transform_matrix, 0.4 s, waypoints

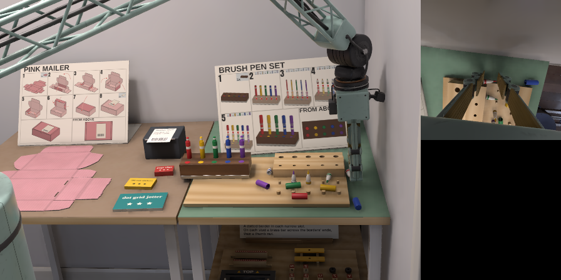R 688 -779 823, 0 -5 -100, -100 3 0, 42. Base. Camera -761 -641 1519, 91 16 -38, 14 -99 -9
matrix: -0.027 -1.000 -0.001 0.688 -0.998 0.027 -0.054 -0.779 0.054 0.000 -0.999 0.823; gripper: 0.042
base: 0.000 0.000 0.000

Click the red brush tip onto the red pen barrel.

matrix: 0.138 -0.990 0.007 0.675 -0.989 -0.138 -0.052 -0.745 0.053 0.001 -0.999 0.873; gripper: 0.039
